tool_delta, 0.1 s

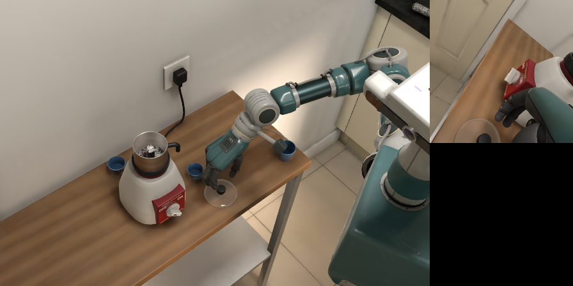R 94 1139 790, 1 100 0, -82 1 -57, 42, tips 15 20 124, 23 76 125, 6 76 125, -10 40 66, -21 39 59. Base. Camera 2074, 5 78 62, 100 -6 0

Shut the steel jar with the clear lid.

R499500530500500500494t500504500i500496500m500495500r500500500l501500500 B500500500
